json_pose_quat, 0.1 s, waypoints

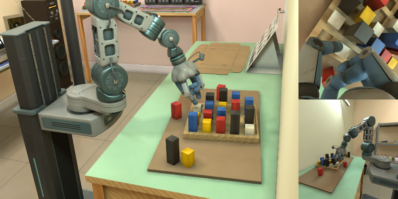R 508 108 949, 40 1 -92, 1 -100 0, 36, tips 0 -28 158, -16 0 128, 0 26 156, 22 0 96. Base. Camera 802 -1115 1536, -34 84 -42, 94 35 -7
{"arm": {"position": [0.508, 0.108, 0.949], "rotation": [0.002, -0.979, -0.005, -0.206], "gripper": 0.036, "thumb": [0.000, -0.028, 0.158], "index": [-0.016, 0.000, 0.128], "middle": [0.000, 0.026, 0.156], "ring": [0.022, 0.000, 0.096]}, "base": [0.000, 0.000, 0.000]}

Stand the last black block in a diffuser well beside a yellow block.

{"arm": {"position": [0.508, 0.043, 0.974], "rotation": [-0.004, -0.986, 0.039, -0.161], "gripper": 0.037, "index": [-0.020, 0.000, 0.124], "middle": [0.000, 0.028, 0.157], "ring": [0.023, 0.000, 0.099]}}
